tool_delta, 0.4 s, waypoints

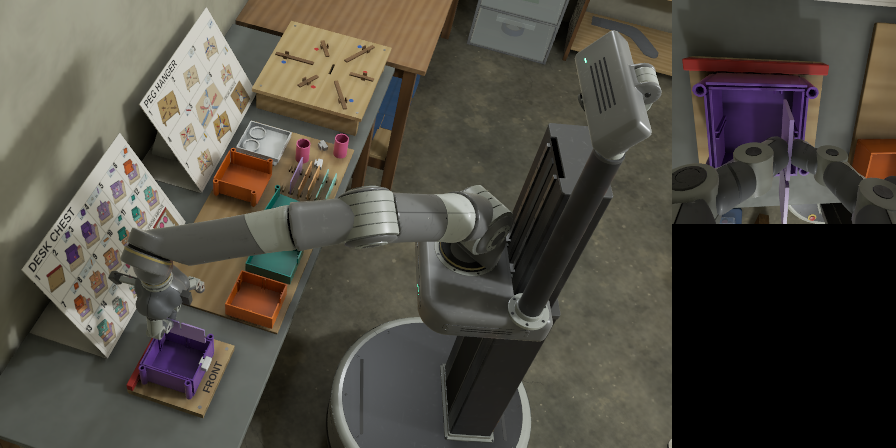R -216 1445 901, 4 99 11, 29 -11 95, 0, tips 0 -7 173, 30 94 176, 0 12 176, -30 95 176. Base. Camera 1608, 7 77 63, 100 -9 0

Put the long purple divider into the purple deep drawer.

R500498518501500500500t500528483i500500500m500453467r500500500 B500500500
